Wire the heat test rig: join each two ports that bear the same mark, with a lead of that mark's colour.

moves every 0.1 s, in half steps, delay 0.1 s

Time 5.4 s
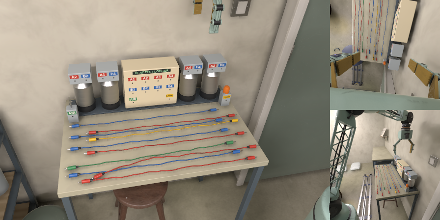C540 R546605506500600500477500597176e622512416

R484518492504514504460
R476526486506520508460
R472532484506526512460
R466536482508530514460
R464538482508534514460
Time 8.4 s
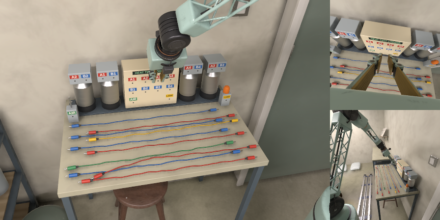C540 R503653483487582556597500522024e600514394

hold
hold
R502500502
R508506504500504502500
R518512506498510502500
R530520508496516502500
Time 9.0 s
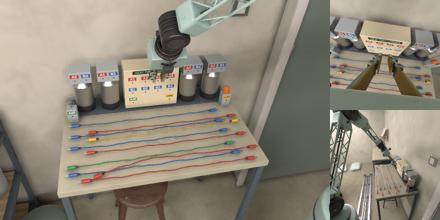C540 R504654483488582556598500520024e600514395

R542526512494522504500
R550532514492530504500
R556534516492534504500
R556534516492536504500
R556532516492536504500
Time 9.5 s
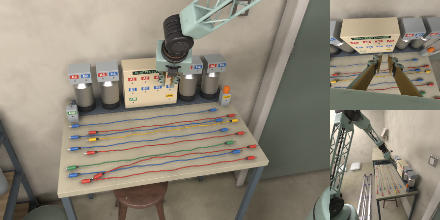C540 R515661487497585553600505499024e599515398

R552534514492536504500
R552534516492536504500
R552532516490536504500
R552532514490536504500
R550532514492536502500
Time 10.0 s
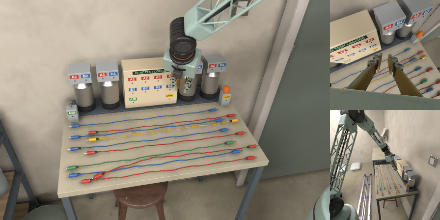C540 R531671492510589544592509462024e598518407

R550532514492536502500
R550532516490536504500
R552532514492536504500
R550530514492536504500
R550532514492536504500
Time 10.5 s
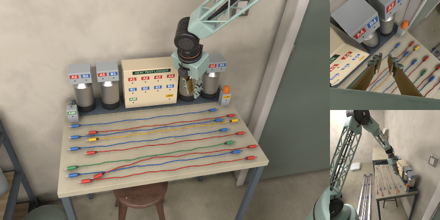C540 R543679495518593533576508436024e598521414

R552532516492536504500
R552534516492536504500
R554532518490536504500
R554534518490534506500
R556536518492534506500
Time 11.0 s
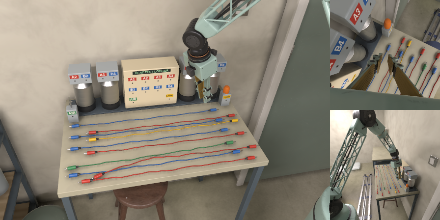C540 R559688500523596517547504412024e601526428

R554534516494534504500
R550530516494528502500
R542524514494522502500
R532520510496514502500
R522514508
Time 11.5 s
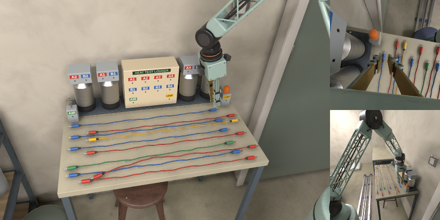C540 R572696505522597505522500402024e606529438

R512506504
R504502502
hold
hold
hold
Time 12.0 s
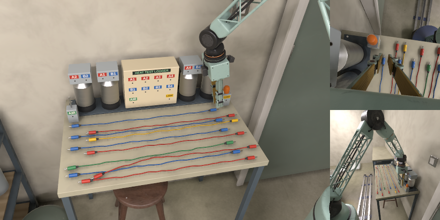C540 R574698505522598504521500402024e606529439

R492508498
R482518498
R476528498
R476532498
R482530498
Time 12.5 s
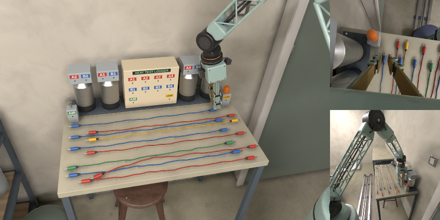C540 R570702505522597504521499402024e601533441

R488522498
R494512498
R498508500
hold
hold
